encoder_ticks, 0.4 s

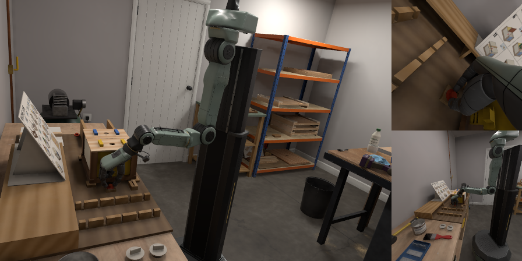R joints 17 -3 103 -15 -65 9, 522 -176 44, -8 -15 -99, 89 -46 0, 9, tips 19 37 149, 21 76 150, 8 53 89, -13 48 80. Torso joints 826. Base. Camera 1266 690 679, -81 -51 -29, -57 81 15
2238,2009,3223,1872,1311,2155,9,19,37,149,21,76,150,8,53,89,-13,48,80,826,0,0,2048

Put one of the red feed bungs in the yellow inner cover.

2238,2009,3223,1872,1311,2155,1,19,42,149,21,70,149,8,53,89,-13,48,80,826,0,0,2048
